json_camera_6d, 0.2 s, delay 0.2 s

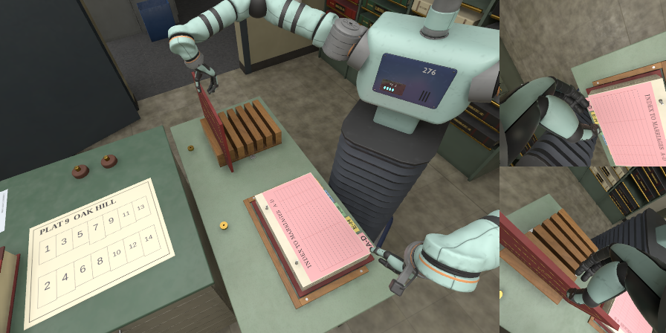R -168 -285 986, -22 71 66, 89 -12 43, 22, tips 13 22 104, 18 57 105, 3 57 105. L 297 204 606, -43 -7 90, -69 -61 -38, 30, tips 12 -18 104, 17 -60 105, 3 -60 105. Base. Camera 1736, -9 -62 -78
{"right": {"position": [-0.168, -0.285, 0.986], "rotation": [-0.391, -0.689, 0.610, 0.893, -0.123, 0.433], "gripper": 0.022, "thumb": [0.013, 0.022, 0.104], "index": [0.018, 0.057, 0.105], "middle": [0.003, 0.057, 0.105]}, "left": {"position": [0.297, 0.204, 0.606], "rotation": [-0.579, 0.788, -0.209, -0.695, -0.611, -0.379], "gripper": 0.030, "thumb": [0.012, -0.018, 0.104], "index": [0.017, -0.060, 0.105], "middle": [0.003, -0.060, 0.105]}, "base": [0.000, 0.000, 0.000]}

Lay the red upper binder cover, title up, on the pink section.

{"right": {"position": [-0.182, -0.309, 1.006], "rotation": [-0.393, -0.697, 0.599, 0.891, -0.126, 0.436], "gripper": 0.022, "thumb": [0.013, 0.021, 0.104], "index": [0.018, 0.057, 0.105], "middle": [0.003, 0.057, 0.105]}, "left": {"position": [0.297, 0.203, 0.606], "rotation": [-0.579, 0.788, -0.209, -0.695, -0.611, -0.379], "gripper": 0.030, "thumb": [0.012, -0.018, 0.104], "index": [0.017, -0.060, 0.105], "middle": [0.004, -0.061, 0.105]}, "base": [0.000, 0.000, 0.000]}
